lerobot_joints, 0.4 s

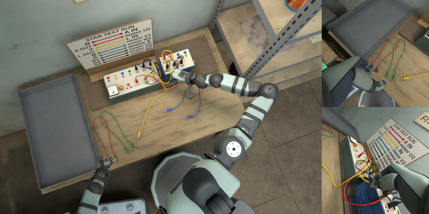R joints 98 91 67 119 22 17 -87, 486 -360 998, 28 6 -96, 94 19 28, 0, tips 10 37 105, 15 42 105, 6 38 53, -8 36 47. L joints 137 41 25 128 25 1 44, 429 151 1012, -7 -75 -65, -57 -51 65, 17, tips 13 -19 104, 13 -60 105, 5 -37 62, -8 -34 56. Torso joints 813. Base. Camera 220 25 2268, 16 -17 -97, -74 -68 0
{"right_j1.pos": 98.2, "right_j2.pos": 91.0, "right_j3.pos": 66.5, "right_j4.pos": 118.6, "right_j5.pos": 22.4, "right_j6.pos": 16.7, "right_j7.pos": -86.6, "right_grip.pos": 0, "right_thumb_x.pos": 10.0, "right_thumb_y.pos": 36.6, "right_thumb_z.pos": 105.1, "right_index_x.pos": 14.7, "right_index_y.pos": 41.9, "right_index_z.pos": 105.2, "right_middle_x.pos": 5.6, "right_middle_y.pos": 38.1, "right_middle_z.pos": 53.0, "right_ring_x.pos": -8.3, "right_ring_y.pos": 36.0, "right_ring_z.pos": 46.9, "left_j1.pos": 136.7, "left_j2.pos": 41.0, "left_j3.pos": 24.9, "left_j4.pos": 127.9, "left_j5.pos": 25.2, "left_j6.pos": 0.8, "left_j7.pos": 44.4, "left_grip.pos": 21, "left_thumb_x.pos": 12.8, "left_thumb_y.pos": -18.8, "left_thumb_z.pos": 104.2, "left_index_x.pos": 13.1, "left_index_y.pos": -60.2, "left_index_z.pos": 105.3, "left_middle_x.pos": 4.7, "left_middle_y.pos": -36.7, "left_middle_z.pos": 62.3, "left_ring_x.pos": -8.2, "left_ring_y.pos": -33.8, "left_ring_z.pos": 55.9, "t1.pos": 813.0, "forward.pos": 0.0, "left.pos": 0.0, "turn_left.pos": 0.0}

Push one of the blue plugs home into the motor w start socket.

{"right_j1.pos": 96.5, "right_j2.pos": 92.9, "right_j3.pos": 64.1, "right_j4.pos": 121.2, "right_j5.pos": 13.3, "right_j6.pos": 12.2, "right_j7.pos": -94.8, "right_grip.pos": 0, "right_thumb_x.pos": 13.5, "right_thumb_y.pos": 53.9, "right_thumb_z.pos": 98.5, "right_index_x.pos": 16.9, "right_index_y.pos": 26.1, "right_index_z.pos": 97.4, "right_middle_x.pos": 5.6, "right_middle_y.pos": 37.5, "right_middle_z.pos": 53.1, "right_ring_x.pos": -8.3, "right_ring_y.pos": 36.1, "right_ring_z.pos": 46.8, "left_j1.pos": 136.7, "left_j2.pos": 41.0, "left_j3.pos": 24.9, "left_j4.pos": 127.9, "left_j5.pos": 25.2, "left_j6.pos": 0.8, "left_j7.pos": 44.3, "left_grip.pos": 22, "left_thumb_x.pos": 13.0, "left_thumb_y.pos": -18.7, "left_thumb_z.pos": 104.2, "left_index_x.pos": 13.0, "left_index_y.pos": -60.7, "left_index_z.pos": 105.3, "left_middle_x.pos": 4.6, "left_middle_y.pos": -36.8, "left_middle_z.pos": 62.4, "left_ring_x.pos": -8.2, "left_ring_y.pos": -33.8, "left_ring_z.pos": 55.4, "t1.pos": 813.0, "forward.pos": 0.0, "left.pos": 0.0, "turn_left.pos": 0.0}
